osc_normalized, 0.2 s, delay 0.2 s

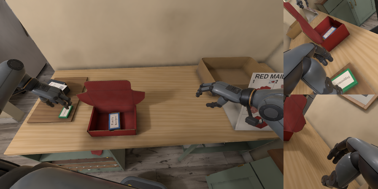R 499 -187 989, 23 30 -93, 58 72 38, 41, tips 17 18 123, 26 76 124, 6 76 124, -13 40 67. L 389 508 891, 1 -2 -100, -17 99 -2, 67, tips 16 -5 124, 27 -89 125, 6 -89 125, -13 -40 66. Base. Head 12 50. Camera 126 16 1408, 63 13 -77, 21 -98 0

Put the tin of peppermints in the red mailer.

[0.000, 0.000, 0.000, 0.000, 0.000, 0.000, 0.13, 0.000, 0.000, 0.000, 0.000, 0.000, 0.000, 0.000, 0.000, 0.000, 0.000, 0.000, 0.000, 0.000, 0.000, 0.000, 0.000, 0.000, 0.000, -0.41, 0.000, 0.000, 0.000, 0.000, 0.000, 0.000, 0.000, 0.000, 0.000, 0.000, 0.000, 0.000, 0.000, 0.000, 0.000, 0.000, 0.000]
